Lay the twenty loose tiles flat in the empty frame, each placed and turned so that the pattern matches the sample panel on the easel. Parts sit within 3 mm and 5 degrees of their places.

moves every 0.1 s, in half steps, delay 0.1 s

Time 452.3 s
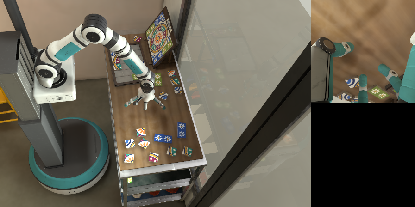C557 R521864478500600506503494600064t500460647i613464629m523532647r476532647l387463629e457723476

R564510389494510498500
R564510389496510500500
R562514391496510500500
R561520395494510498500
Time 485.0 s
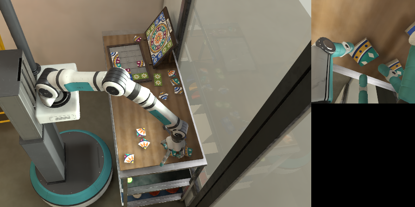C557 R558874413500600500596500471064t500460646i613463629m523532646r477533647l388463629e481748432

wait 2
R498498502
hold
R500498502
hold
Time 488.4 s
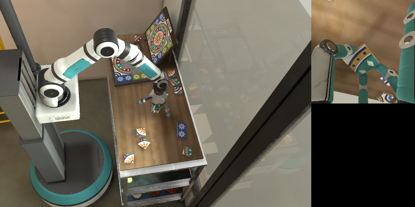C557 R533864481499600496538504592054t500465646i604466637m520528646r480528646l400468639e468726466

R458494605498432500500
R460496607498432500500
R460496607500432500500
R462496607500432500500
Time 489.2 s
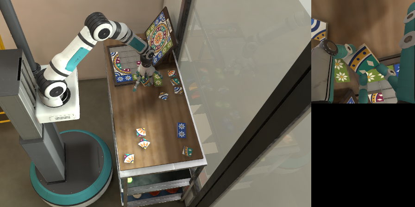C557 R515864530504600494436507576054t500465647i604466637m521528646r480528646l400468639e457727492

R471502602500438498500
R475504594500444500500
R478504590500448500500
R479506596500444498500
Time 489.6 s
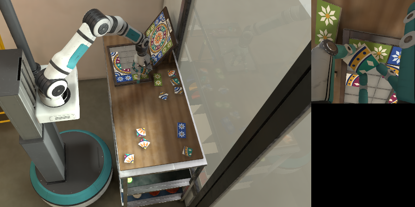C557 R511865549507600495412508546054t500465647i604466637m521528646r480528646l400468639e454730500

R478508604502438498500
R478512610502438498500
R480516608502440498500
R483520592502448498500
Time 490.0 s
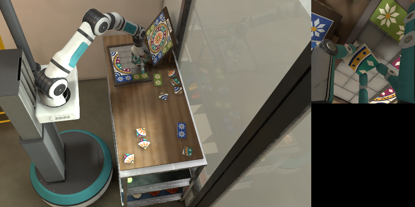C557 R506868575509600499400509498054t500465647i604466637m521528646r480528646l400468639e450742513

R487522569502458498500
R493518541502474500500
R495512520502488500500
R496506506t500505498m499498500r500497499
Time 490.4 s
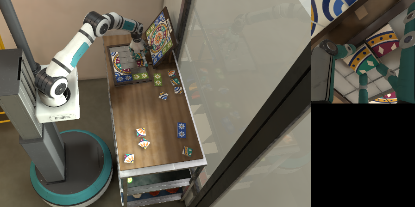C557 R504872586509600501403509477054t500465647i604466637m521528646r480528646l400468639e450748517

hold
hold
R500496496
hold
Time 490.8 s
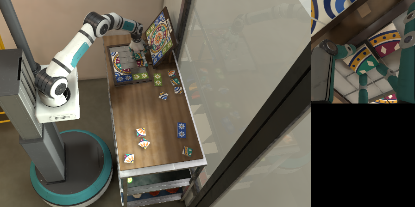C557 R504873586510600502403510476054t500466646i604466637m521529647r480528646l400468639e450749518

hold
R500496496
hold
R500496496
hold
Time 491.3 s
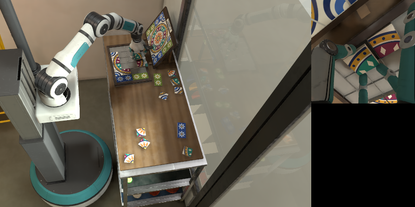C557 R504873586510600502403510476054t500466646i604466637m521529647r480528646l400468639e450749518

hold
R498508496
R498516496t500503499r501497499
R498518496t500501500i501500500m500499500r500499500
R498510498t500499500m500501500r500501500
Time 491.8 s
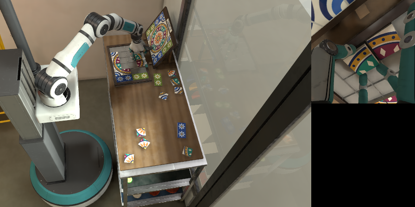C557 R504875586510600502403510476054t500465646i604466637m521529647r480528646l400468639e450751518

R498504496m501501500r499501500
Rt500499500i500500501m501501500r499501500
Rm502501500
Rt500497500m503503500r498503500
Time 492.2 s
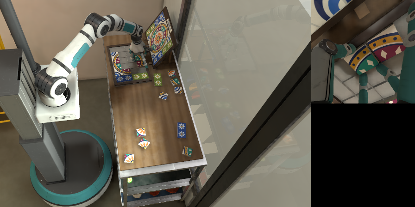C557 R504877586510600502403510477056t500464646i604466637m521529646r479529646l400468639e450751518

R498498498i499500500m504504500
hold
Rm504504501r498502500
Rr497502500
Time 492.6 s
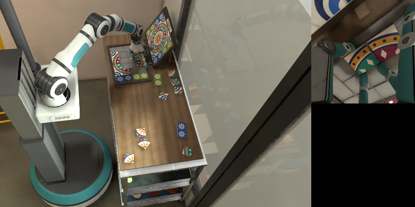C557 R504876586510600502403510477061t500461646i600467640m522531646r479531646l400468639e450751519

R498496496
R498486496m504504501r497502501
R500472494
R507460481500502500500i506498496m502502501r500500501l498499499
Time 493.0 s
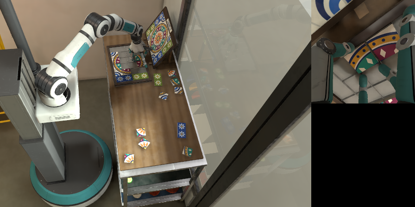C557 R504874585510600502403510476066t500461646i599468641m525534647r476533647l400468639e450749518

R515456463500504500500i505499497m499499500r501499500l493497495
R525458436500508502500t500499500i509497493m498498500l491497493
R536458413498512502500i506498495l491497493
R544462394498514504500i505498495l493498494
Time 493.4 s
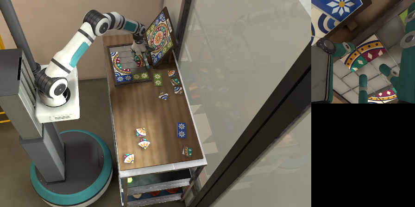C557 R509865573509600501402509482065t500460646i606465635m524533647r477532647l392465633e452740510

R548468386500514504500i506498495
R547472380500512504500i506498495
R550474382498510502500
R558482387498508502500
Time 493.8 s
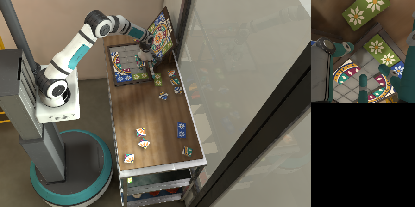C557 R520859549506600501401506491064t500460646i612463629m524533647r477532647l388464630e456731497

R567490399498506504500
R576500418498508504500
R586508440500508504500
R599518453500506502500
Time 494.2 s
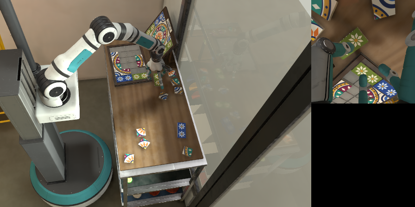C557 R537860531503600500400503496064t500460646i612463630m524533647r477532647l388464630e465734489

R611524460500504502500
R608530468500502502500
R600530475500502502500
R585532480
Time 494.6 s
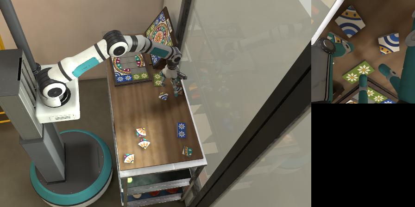C557 R560866525500600500400500499064t500460646i612463630m524533647r477532647l388464630e478754487

R571534485500500500500
R547532491
R524524494
R508512497
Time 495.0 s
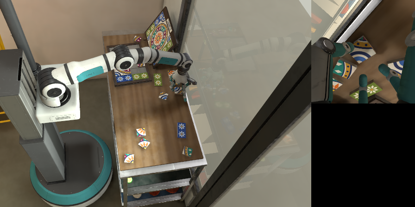C557 R571872523500600500400500499064t500460646i612463630m524533647r477532647l388464629e483770486

hold
hold
hold
R498498498
hold
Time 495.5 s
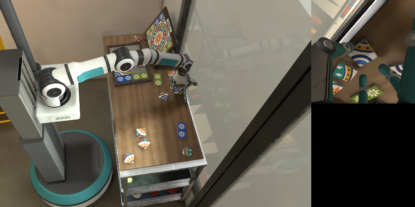C557 R571873523500600500400500499064t500460646i612463630m524533647r477532647l388464629e483773486

R498508498500498500500
R498526496
R498534496t500503500m498496500r502497500
R498526496t500505500m497495500r503496500
